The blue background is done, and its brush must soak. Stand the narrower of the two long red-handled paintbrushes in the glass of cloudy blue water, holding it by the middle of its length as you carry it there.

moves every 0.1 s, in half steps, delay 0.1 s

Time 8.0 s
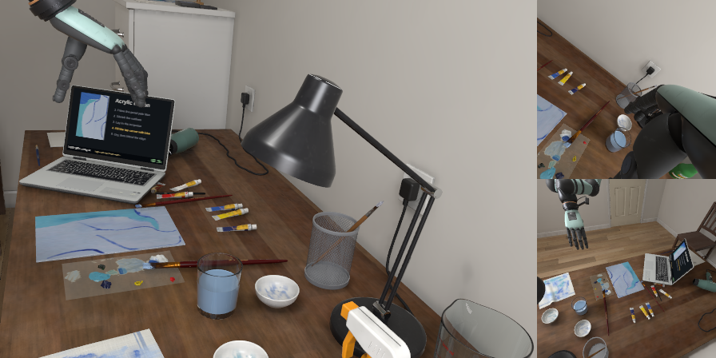C521 R439545441500600500592500538096t515488623i526605624m505606625r484606622l460602603e350509438

hold
Rm500498500
Rm500481499r501490501l500498501
Rm500456485r504458494l505476507
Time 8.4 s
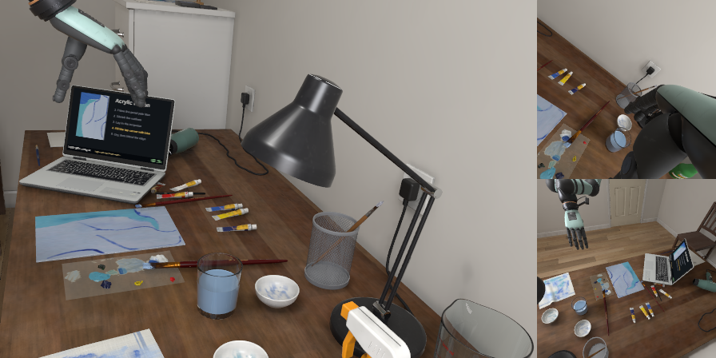C521 R439545441500600500592500538096t515488623i526605624m505601625r484604622l460602603e350509438

Rm500445462r505437467l511447495
Ri500499500m500459456r503450447l512440467
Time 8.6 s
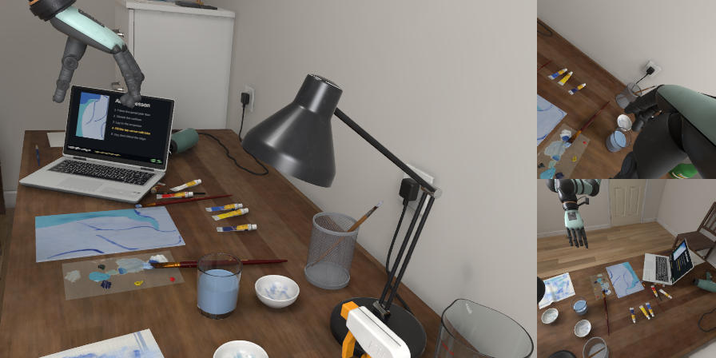C521 R439545441500600500592500538080t515488623i526605624m505561609r488562613l466574610e350509438

Rm500483469r501478458l507462454
Rr500496480l501490466
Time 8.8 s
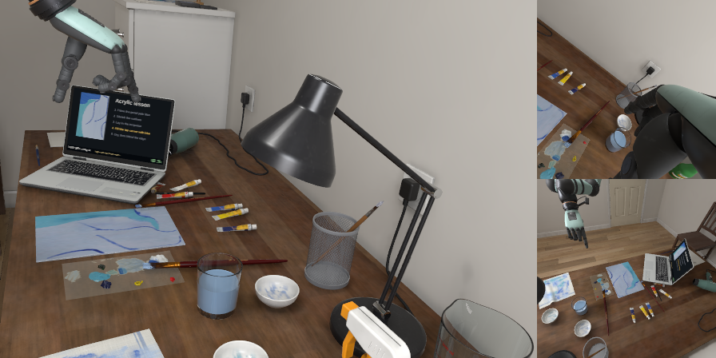C521 R439545441500600500592500538072t515488623i526604625m505545585r489540580l473540586e350509438

Ri500501500m500499494r500499493l499502485
Ri500499501m500500496r500500494l500501494
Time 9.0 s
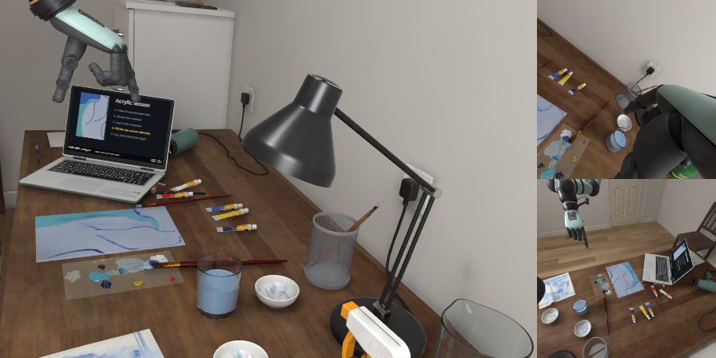C521 R439545441500600500592500538071t515488623i526604625m505544578r489539571l473537564e350509438

R501504512498494497500t500503501i499492501r500501496
R500508530493484490500t500507501i499488501
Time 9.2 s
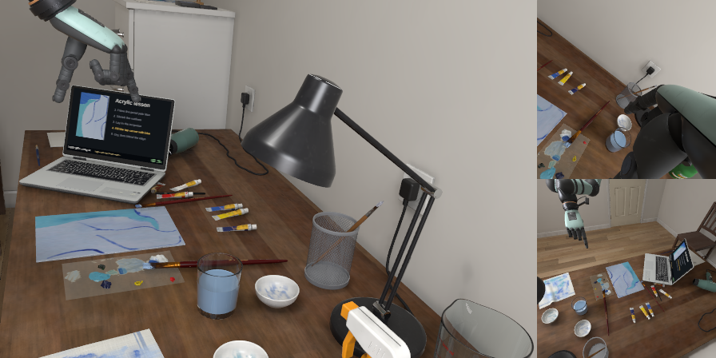C521 R439545441501600499592499540069t515488623i526602625m505544575r489540566l473538560e349509439

R498514544492476486500t500510501i499488500l500500499
R500516550491472484500t500511500i499490495
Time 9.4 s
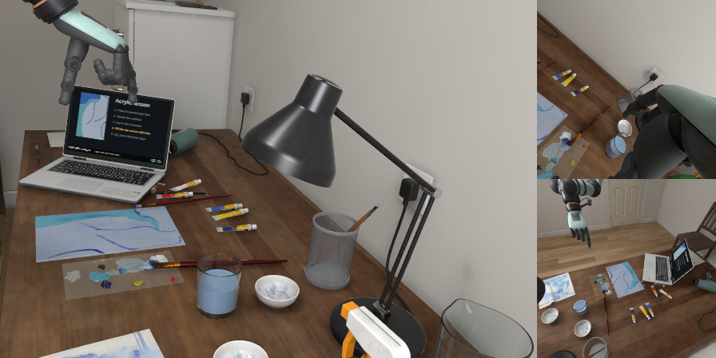C521 R439547446506600496587496548058t515495624i525593626m505544575r489540566l473537560e347511442

R499516553490472483500t500510498i499490491
R498516554489472481500t500510493i499490487
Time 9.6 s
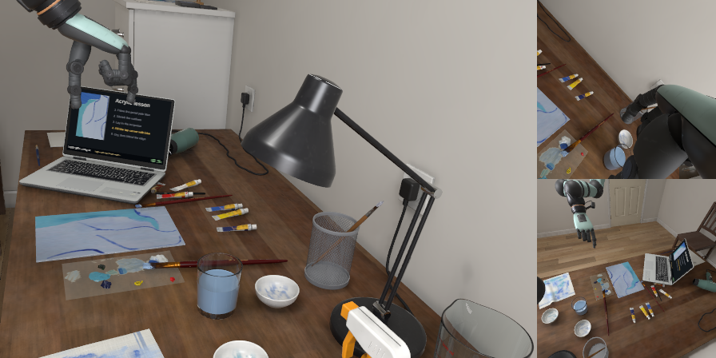C521 R440548450511599494583494556050t515500624i524587623m505544575r489540566l473538560e346512443

R498516551489470481500t500510489i499491489
R499516553490470483500t500510486i499491493
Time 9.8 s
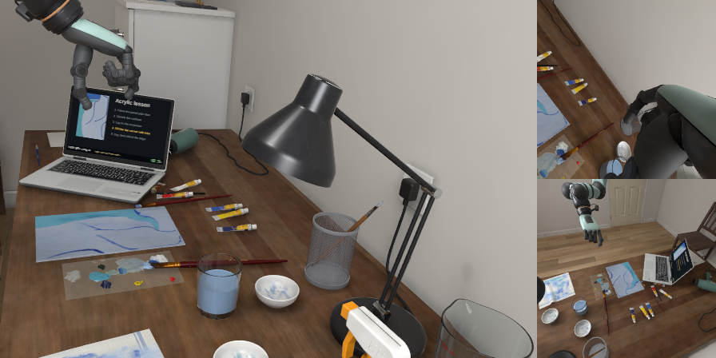C521 R440550456519598491576491565039t515507620i524580614m505544575r489540566l473538560e342515447

R499516553490472483500t500510490i499490497
R499518553490470483500t500510495i499490499
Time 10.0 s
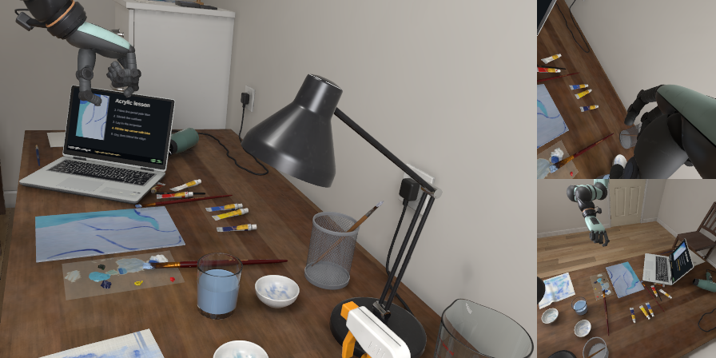C521 R440551462526596490567489573030t515514611i523574610m505544575r489540566l473538560e340516449

R499518553489470481500t500511499i499495500
R501518552489472481500t500511500i499495500
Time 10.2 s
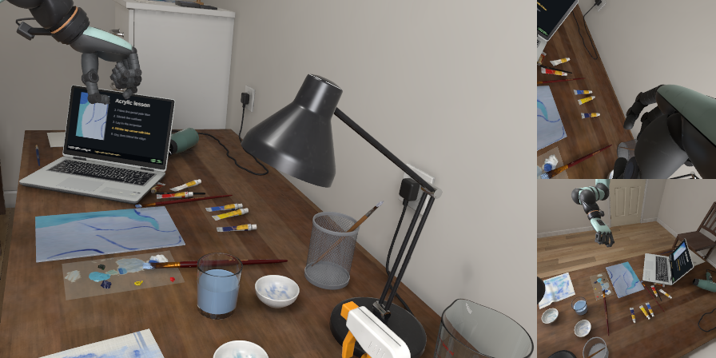C521 R440553468534593489557489581021t515520608i523568609m505544575r489540566l473538560e338517451

R498518554490472483500t500503500i500498499
R500516550490470483500t501505498i499490496m500500497r500500498l500500498
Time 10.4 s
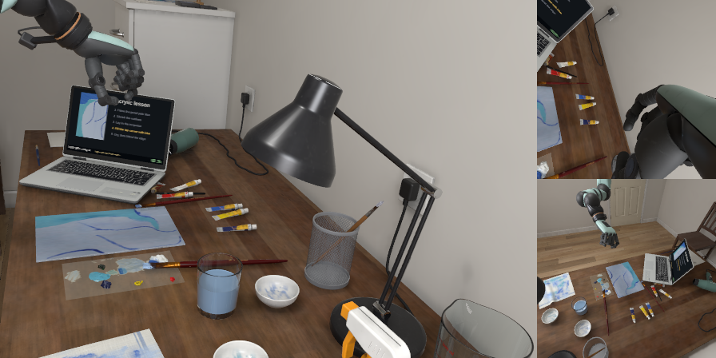C521 R441556475543589489545489589012t515527609i523565609m505544575r489540566l473538560e335519455

R498518551490470483500t500496500i500498500m500500499r500500501l500499500
R500518550490470483500t500499500r500500501l500500501
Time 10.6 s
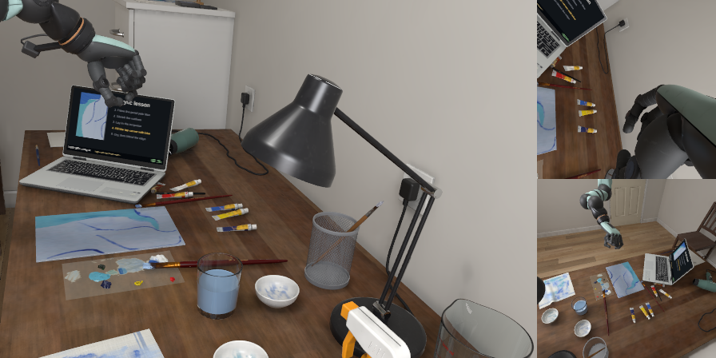C521 R441557479549587490536490593009t516528608i522561607m505544573r489540565l473538559e335519455

R498516548490472483500t499502501m500500501r500500501l500500501
R499514543491476484500t500504500m500500501
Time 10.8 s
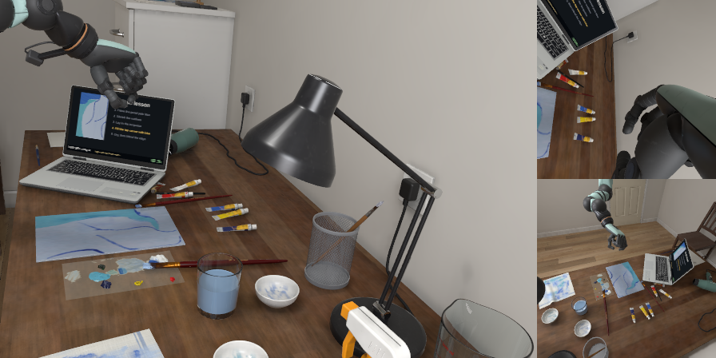C521 R441559486557582493522493597012t515526608i522563609m505544574r489540566l473537560e334519457

R500512530493482490500t501505498i500495498m500499500r500500499l500500499
R501504512t502512495i499488494m500500497r500500497l500500498
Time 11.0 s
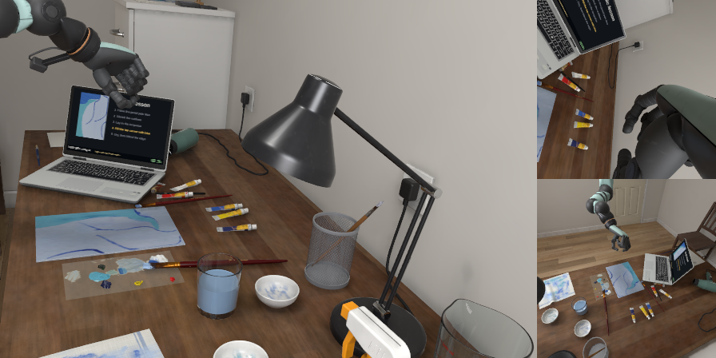C521 R441560490560580495516494599009t515529608i522563609m505544574r489540566l473537560e334520458

Rt500500501i500501501m500500501r500501500l500501500
R498500501t499497502m500500501r500500501l500500501
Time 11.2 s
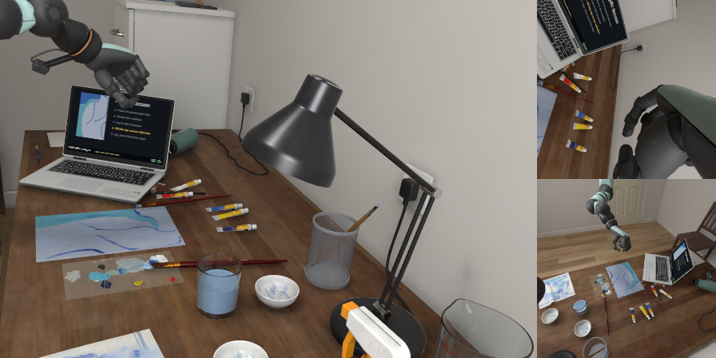C521 R441560490561579495514495599000t517535606i522555606m505544572r489540564l473537558e335519458

hold
B502498504
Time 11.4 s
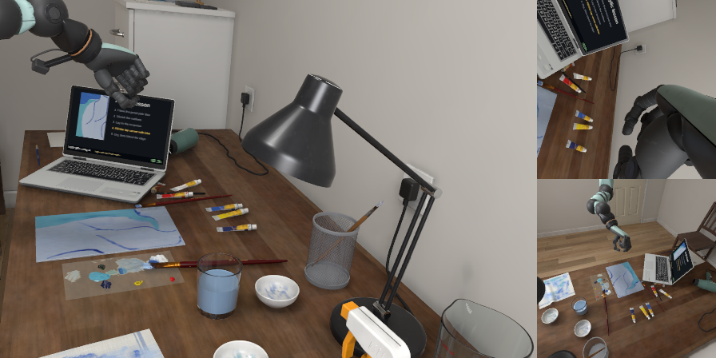C521 R441560491561579495514495599006t516531608i522562609m505543574r489540566l473538559e335519458

B506492516
B512484532
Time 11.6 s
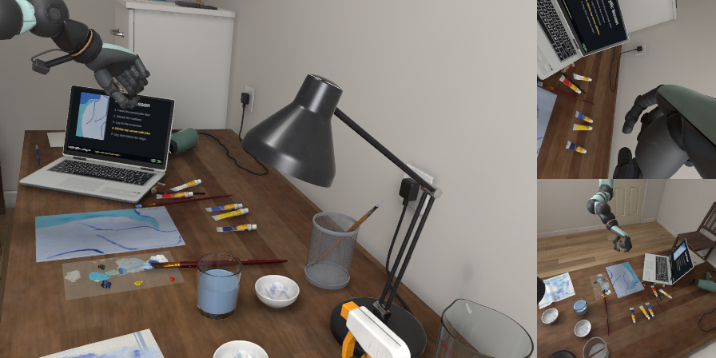C521 R442560493561579497512495599008t515530608i522563610m505543574r489540566l473537560e336519458

B519478546
B524473557
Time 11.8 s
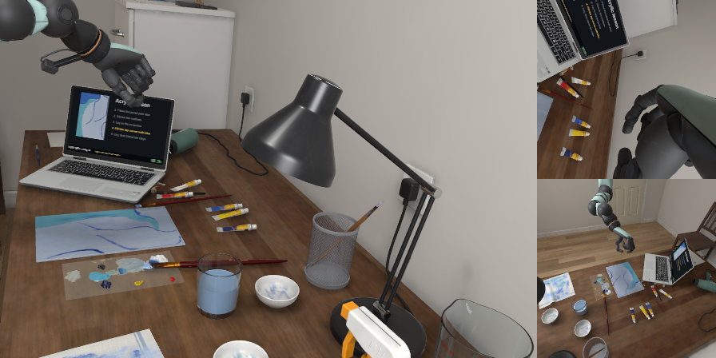C521 R444560497561579499508495600008t515530609i522563610m505543574r489540566l473537560e339519458

B527469565
B528467568
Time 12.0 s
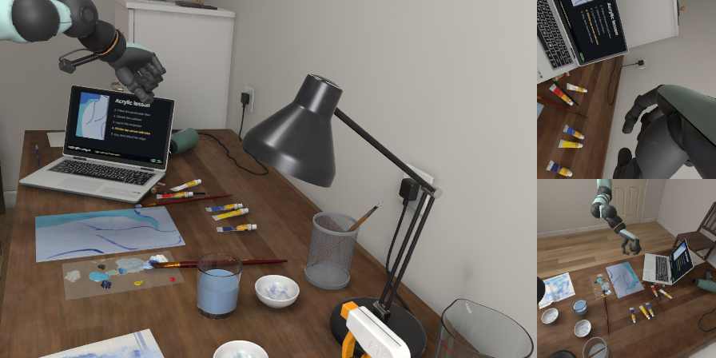C521 R449560509561579507496495600008t515530609i522563610m505543574r489540566l473537560e350519458

B528468567
B526470563
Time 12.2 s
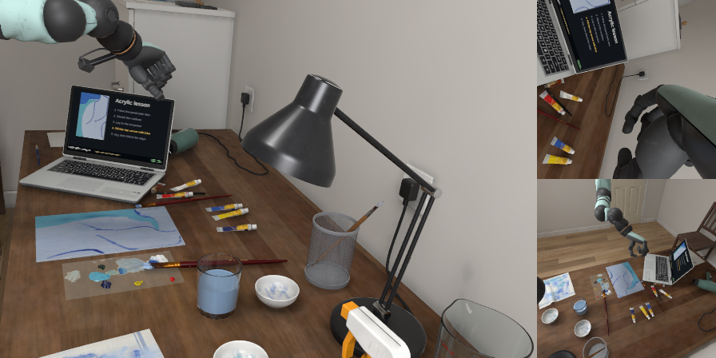C521 R451560517560579511488495599008t515530609i522563610m505543574r489540566l473537560e355519458

B522474556
B517479544
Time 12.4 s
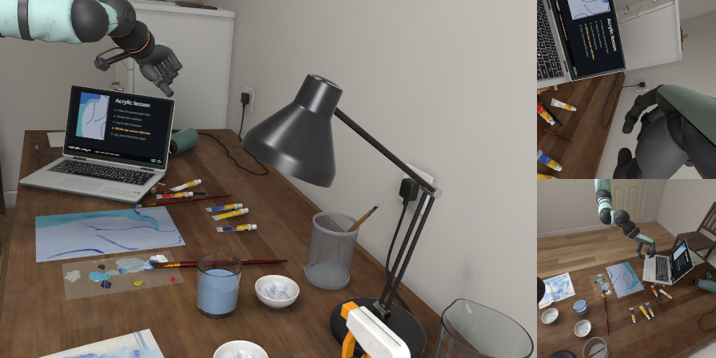C521 R454560529558579518476495597008t515530609i522563610m505543574r489540566l473537560e366519460

B512486530
B505494514
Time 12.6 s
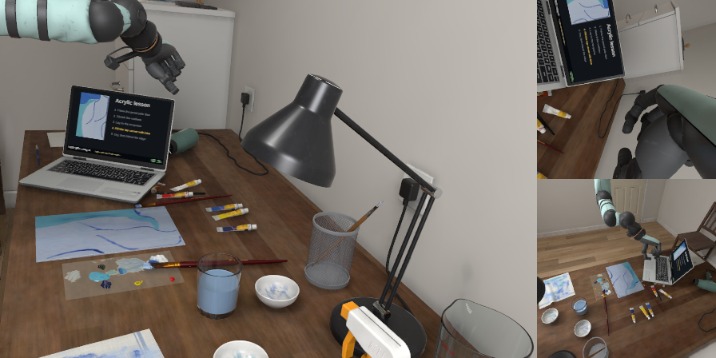C521 R454560534557579520472495596008t515530609i522563610m505543574r489540566l473537560e369519460

hold
hold
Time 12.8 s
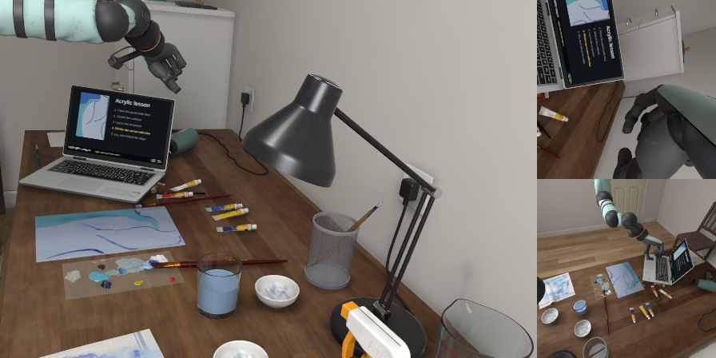C521 R454560536557579521471495595008t515530609i522563610m505543574r489540566l473537560e371519461

hold
hold
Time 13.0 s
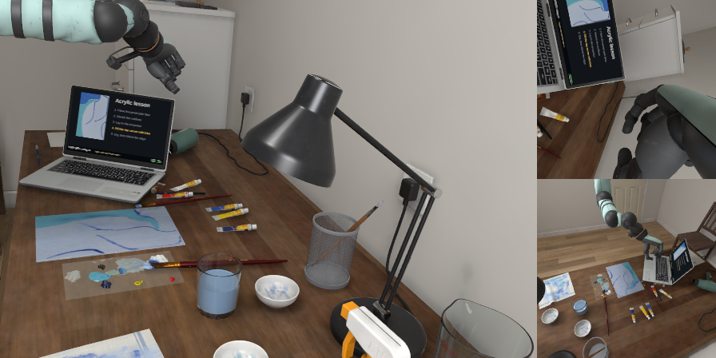C521 R453560535557579521471495596008t515530609i522563610m505543574r489540566l473537560e371519461

hold
R500504500
R500510500e500510500
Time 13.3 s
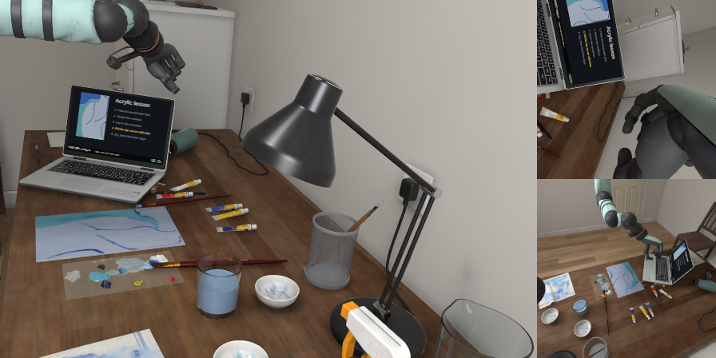C521 R453561535557579521471495596008t515530609i522563610m505543574r489540566l473537560e371519461

R500520500e500522500
R500530500e500532500
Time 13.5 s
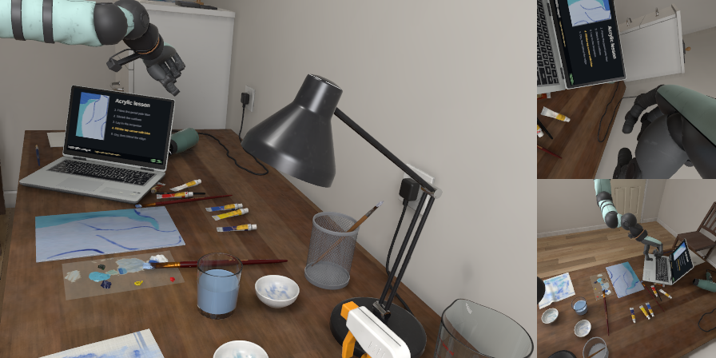C521 R453563535557579521471495596008t515530609i522563610m505543574r489540566l473537560e371522461

R500538500e500538500
R500544500e500542500
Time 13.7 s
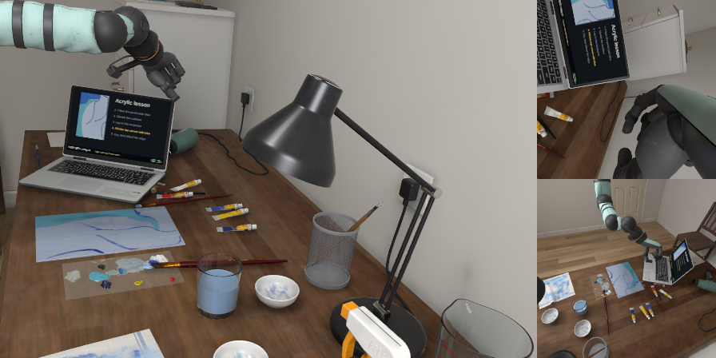C521 R454567535557579521471495596008t515530609i522563610m505543574r489540566l473537560e371526461

R500552500e497542500
R500548500e497540500
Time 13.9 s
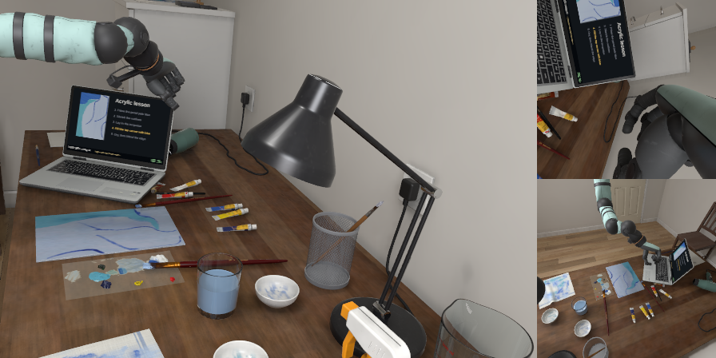C521 R454571535557579522471495596008t515530609i522563610m505543574r489540566l473537560e371528461

R500540500e500540500
R500538500e500542500
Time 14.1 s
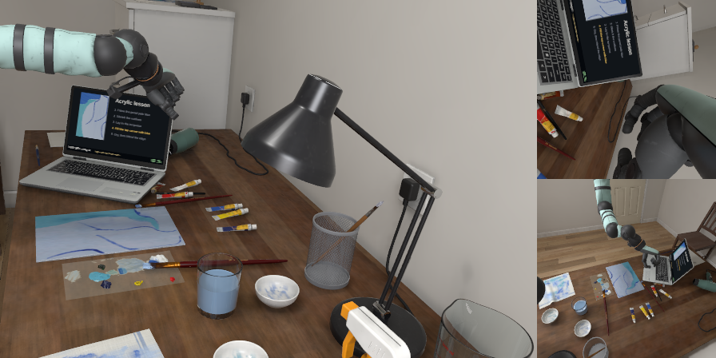C521 R454578535557579522471495596008t515530609i522563610m505543574r489540566l473537560e371535461

R500540500e500542500
R500542500e500542500
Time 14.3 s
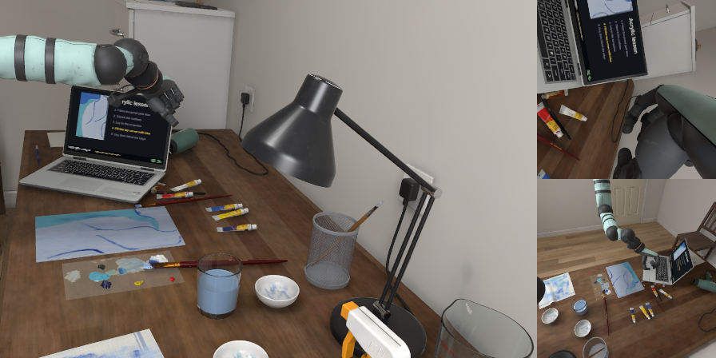C521 R453582535557579521471495596008t515530609i522563610m505543574r489540566l473537560e371540461

R500542500e500542500
R500540500e500542500
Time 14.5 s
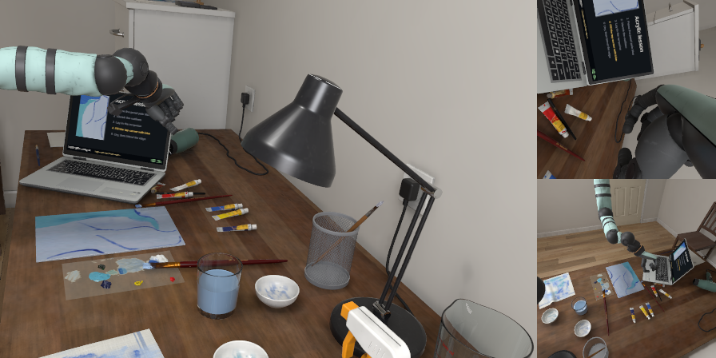C521 R454586535557579521471495596008t515530609i522563610m505543574r489540566l473537560e371542461

R500540500e500542500
R500542500e500542500
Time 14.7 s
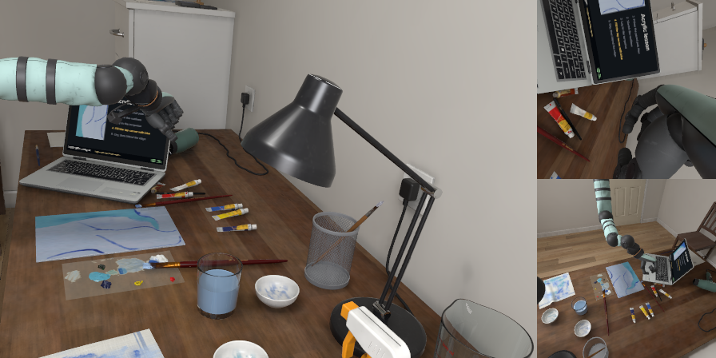C521 R454591535557579521471495596008t515530609i522563610m505543574r489540566l473537560e371549461

R500544500e500542500
R500544500e500542500
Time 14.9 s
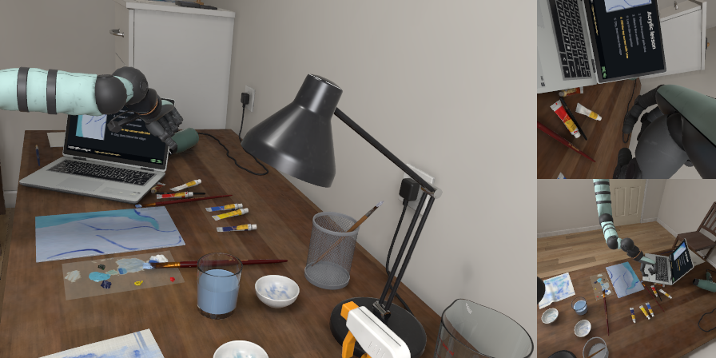C521 R454596535557579521471495596008t515530609i522563610m505543574r489540566l473537560e371554461

R500542500e500542500
R500540500e500542500
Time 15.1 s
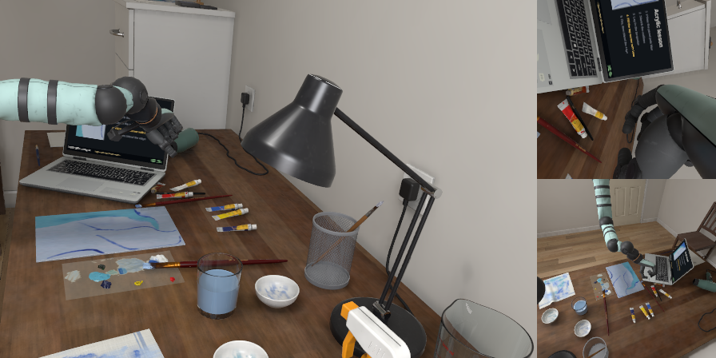C521 R454600535557579522471495596008t515530609i522563610m505543574r489540566l473537560e371556461

R500542500e500542500
R500542500e500542500
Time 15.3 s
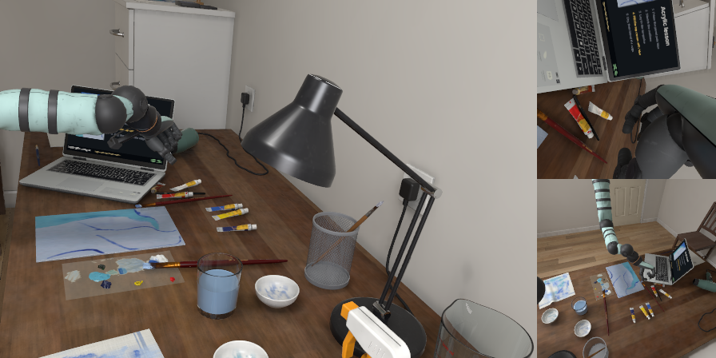C521 R454606535557579521471495596008t515530609i522563610m505543574r489540566l473537560e371563461

R500540500e500542500
R500540500e500542500
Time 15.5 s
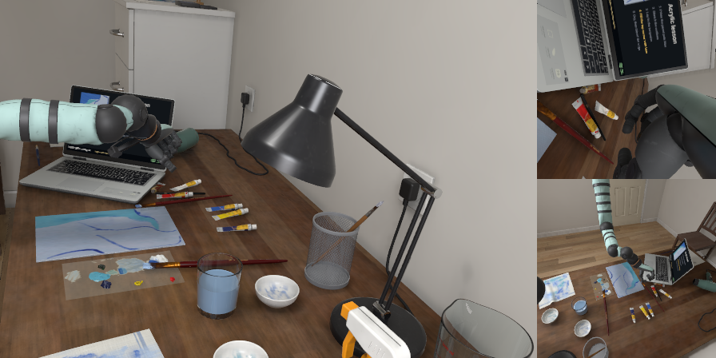C521 R454610535557579521471495596008t515530609i522563610m505543574r489540566l473537560e371568461

R500542500e500542500
R500540500e500542500
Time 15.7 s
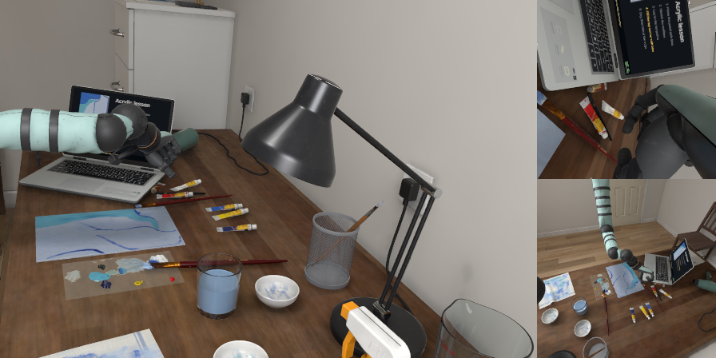C521 R454614535557579521471495596008t515530609i522563610m505543574r489540566l473537560e371570461

R500532500e500542500
R500522500e502534499
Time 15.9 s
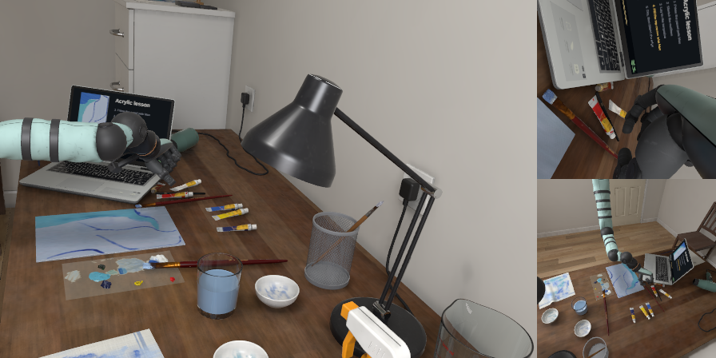C521 R453618535557579521471495596008t515530609i522563610m505543574r489540566l473537560e371575461

R500512500e500518500
hold
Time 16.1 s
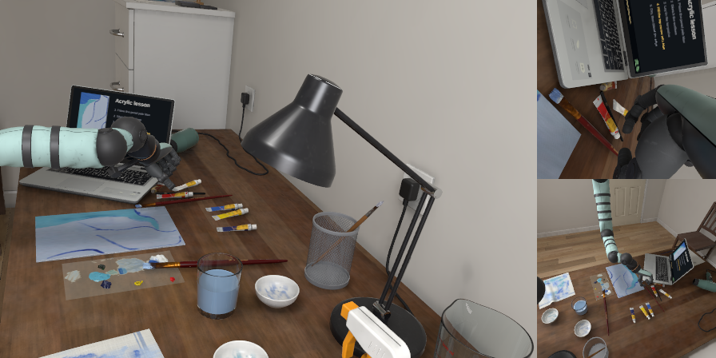C521 R453620535557579521471495596008t515530609i522563610m505543574r489540566l473537560e371579461

hold
hold
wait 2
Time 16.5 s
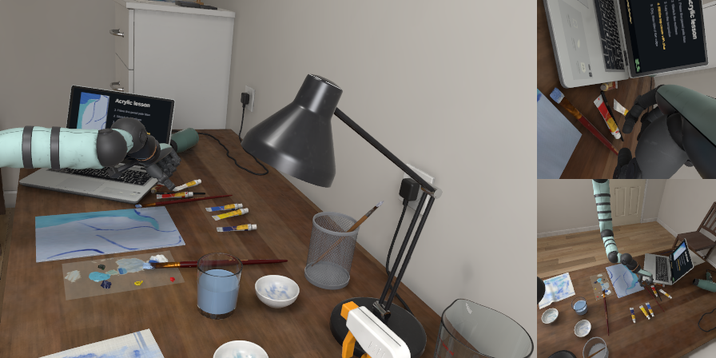C521 R453620535557579521471495596008t515530609i522563610m505543574r489540566l473537560e371579461

R502520509497500510500
R506540518494500522500
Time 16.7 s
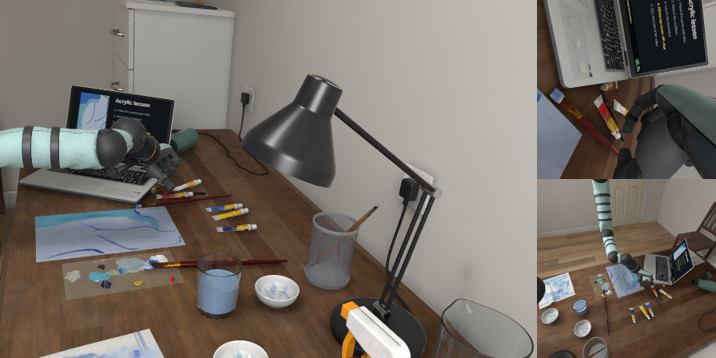C521 R453622536554581521471495596008t515530609i522563610m505543574r489540566l473537560e372579461

R511542522492498526500
R511540519490498527500
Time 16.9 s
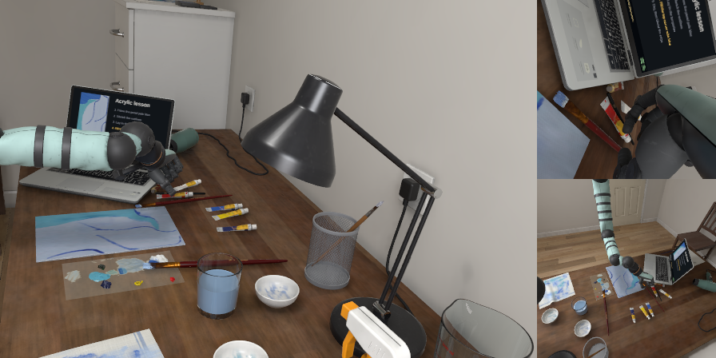C521 R454626538548585519471495596008t515530609i522563610m505543574r489540566l473537560e375578463

R509536516491500529500
R510528517492500526500
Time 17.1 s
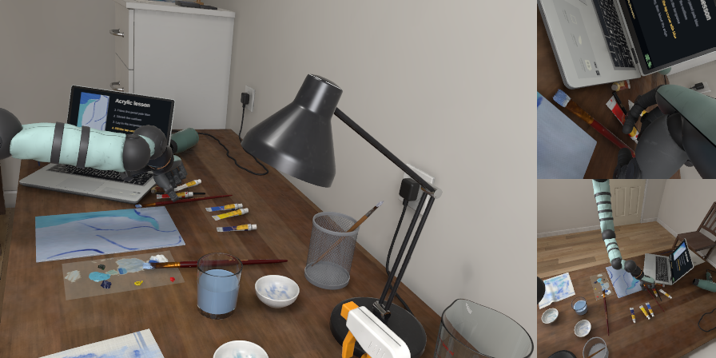C521 R455631540539591516471495596008t515530609i522563610m505543574r489540566l473537560e382574466

R510520513492498523500
R511514512494498522500
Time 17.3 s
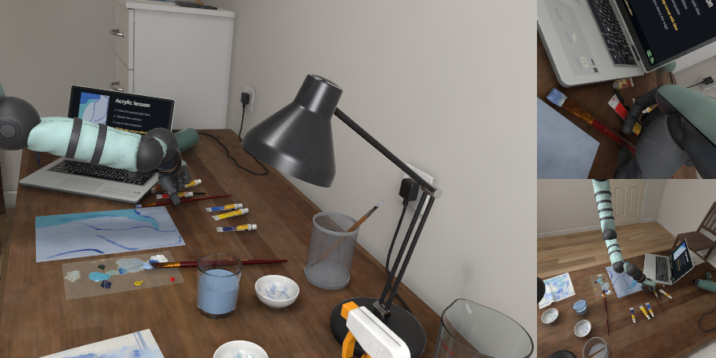C521 R456634542528595513471495596008t515530609i522563610m505543574r489540566l473537560e393567470

R520508513
R525504517
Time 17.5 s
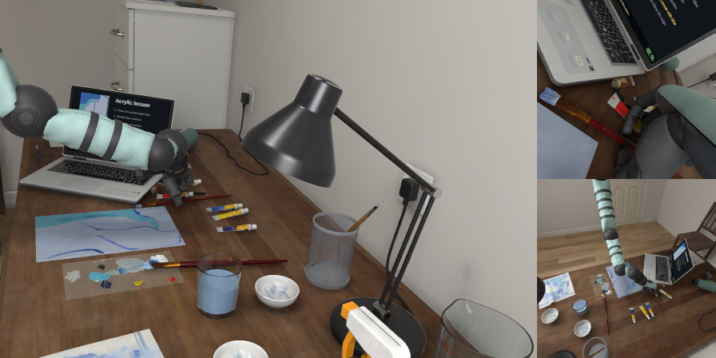C521 R457635542523597512471495596008t515530609i522563610m505543574r489540566l473537560e397563471

R518510514
R514510509
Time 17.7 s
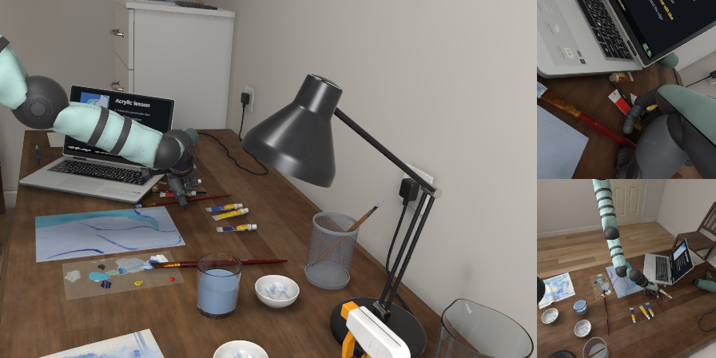C521 R460636545522597512471495596008t515530608i522562609m505543574r489540566l473537560e402557474

R508508504
Ri500502501
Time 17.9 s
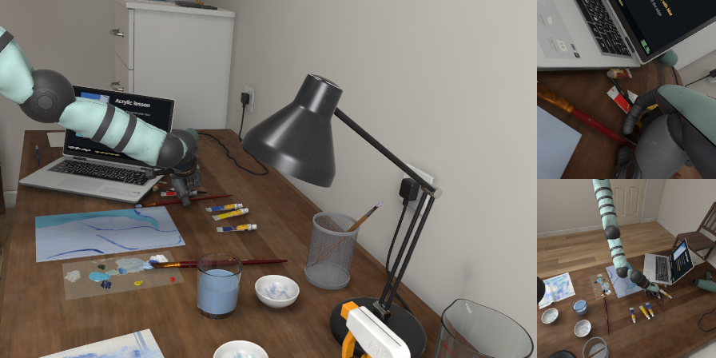C521 R461636545522597512471495596007t516531607i522561609m505543574r489540566l473537560e404556475

hold
Rt500499502
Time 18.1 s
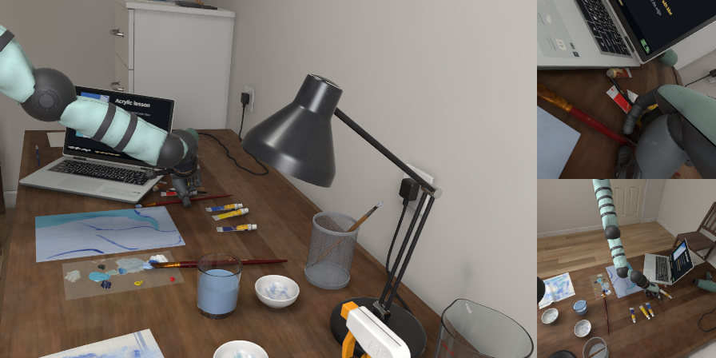C521 R461636545522597512471495596007t516531607i522562608m505543574r489540566l473537560e404556475

Rt500501502i500500502
Rt500504501i500497501
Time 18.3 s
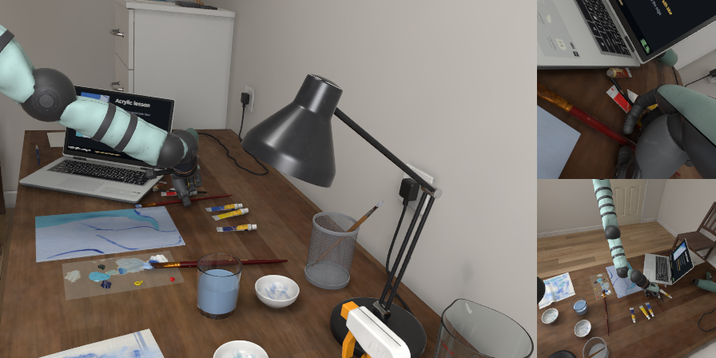C521 R461636545522597512471495596006t516531607i522562608m505543574r489540566l473537560e404556475

R497508500i500496501
Rt500503501i500496501
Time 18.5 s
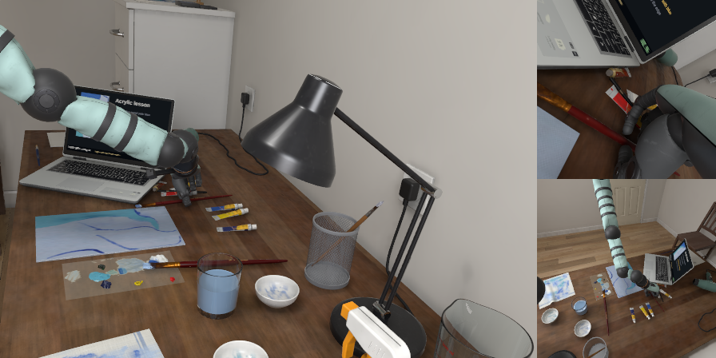C521 R461636545523597512471495596003t516533608i522560609m505543574r489540566l473537560e404556475

Rt500502501i500496501
Rt500502501i500496501
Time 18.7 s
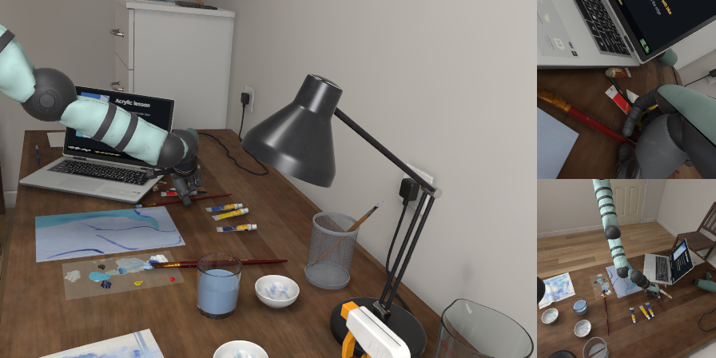C521 R461636546523597512471495596001t515535608i522558609m505543574r489540566l473537560e404556475

Rt500502501i500496501
Rt500499500i500500501
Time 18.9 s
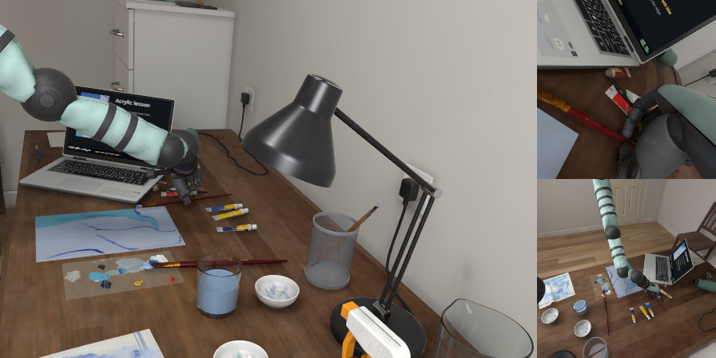C521 R461636546523597512471495596000t515536608i522555609m505543574r489540566l473537560e404556475

Rt501502498i500498498m500500498r500500498l500500498
Rt501506497i500495497m500500497r500500497
